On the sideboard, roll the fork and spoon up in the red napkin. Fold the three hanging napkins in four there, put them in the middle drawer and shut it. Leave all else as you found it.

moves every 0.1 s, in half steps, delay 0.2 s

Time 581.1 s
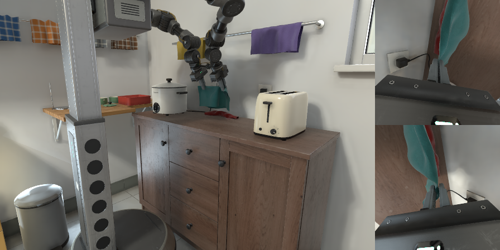C513 R554522579536587535562450560010e546424508 L527522607536586535438550439002e467422615

R501502503
hold
hold
hold
hold
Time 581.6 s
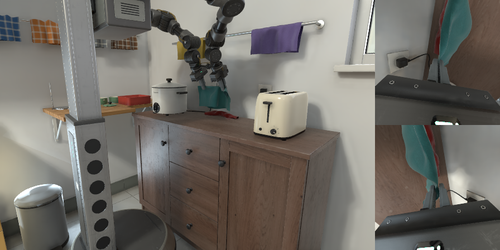C513 R554523579536587535562450560010e546424508 L527522607536586535438550439002e467422615

hold
hold
hold
hold
hold
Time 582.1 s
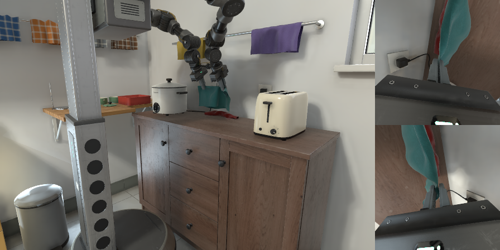C513 R554522579536586535562450560010e546424508 L527522607536586535438550439002e467421615

hold
hold
hold
hold
hold
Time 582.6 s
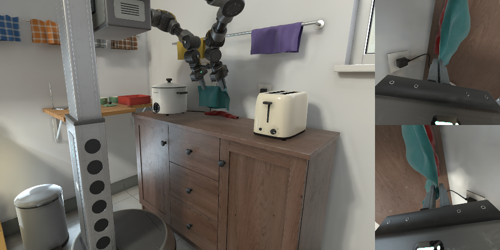C513 R554522579536586535562450560010e546424508 L527522607536586535438550439002e467421615

hold
hold
R502510501500500500490 L502510501500500500490
R504522505 L505522503e494528501
R506528506 L506528506e494532501
R506528506 L504528508e496530499
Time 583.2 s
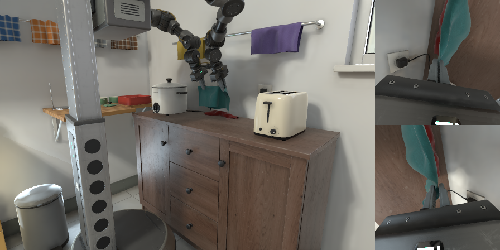C513 R554523579536586535562450560010e546425508 L527523607536586535438550439002e467422614

R504528505 L506526506e498526496
R506522506 L505524503e500522493
R503514502 L502514501e501512496
Le497508501
L500500500
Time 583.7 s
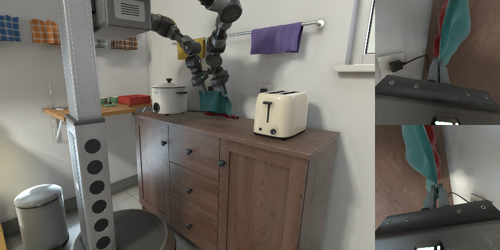C513 R555530581536587535562450560008e544430509 L529530608536586535438550439002e466430614

L500500500
hold
hold
R496512495501500498500 L495512497503500499500
R491530489503500495500 L489530491504500498500
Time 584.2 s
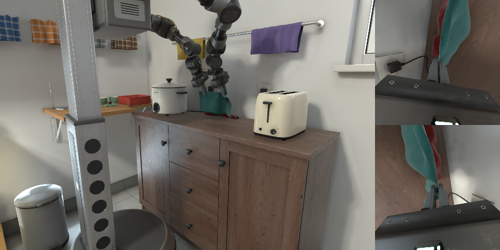C513 R555531581536586535562450560008e544431509 L528531608536586535438550439002e466431614

R486540486505500496500 L486540486503500495500
R484540485505500496500 L485540483504500493500e488544497
R482536483506500494500e500542478 L482536483506500494500e488544497
R481534482e499544476 L479534484505500496500
R482532481503500495500 L482530481503500495500
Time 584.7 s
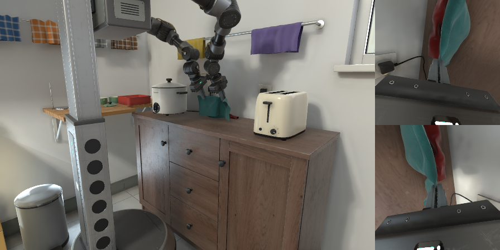C513 R553538578539584537561446559002e543437508 L526538606539584537440554441002e465438612

R482530481506500494500 L481530478503500495500
R478530478505500496500 L478530478505500496500
R477528477505500496500e497534476 L477528480504500498500e484540495
R477526480503500495500e498536474 L478526478505500496500e481540497
R478526478503500495500 L477526480503500495500
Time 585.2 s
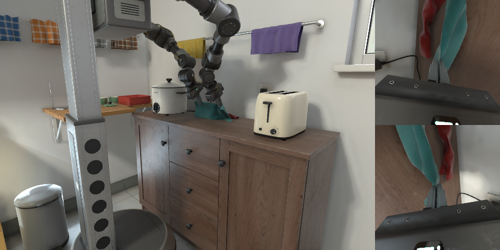C513 R548547573542581541558441556002e542446503 L521547601542581541442559443002e463446610

R478522478505500496500 L478524478503500495500
R478522478 L478522478502500497500
R476524479504498498500e494528479 L477522477504500498500
R478522478503498495500e493530478 L477522477504500498500
R478520478503500495500e493528481 L478520478505500496500
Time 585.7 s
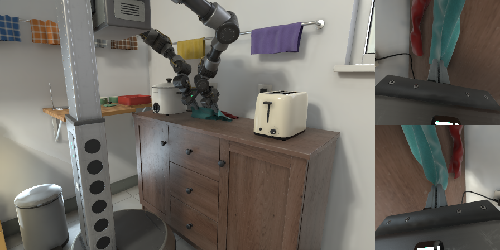C513 R542554567545578543556437554002e541453498 L515554595545578543444563445002e460455608

R480518480e492528480 L478520478503500495500
R479518481504500498500e492524483 L480518480502500497500
R481516482505500496500e492520487 L482516481502500497500
R481516482e492522487 L482514483
R484512485e493518486 L484512485
